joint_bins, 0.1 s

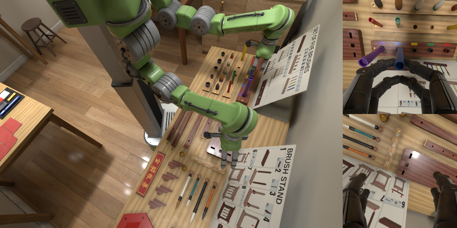R joints 39 -25 92 48 115 154 -14, 383 -447 178, 0 0 -100, 0 100 0, 126, tips 18 -74 147, 18 74 147, -18 74 147, -18 -74 147. L joints -25 24 53 32 54 -140 -35, 572 -27 172, -1 1 -100, 39 92 1, 10, tips 19 12 145, 18 -14 145, -18 -4 141, -18 5 141. Torso joints 725. Base. Camera 279 -664 866, -16 47 -87, 99 7 -15

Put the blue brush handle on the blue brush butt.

128 128 128 128 128 128 128 255 128 128 128 128 128 128 128 128 128 128 128 128 128 129 127 128 128 129 128 0 128 128 128 128 128 128 128 128 128 128 128 128 128 128 128 128
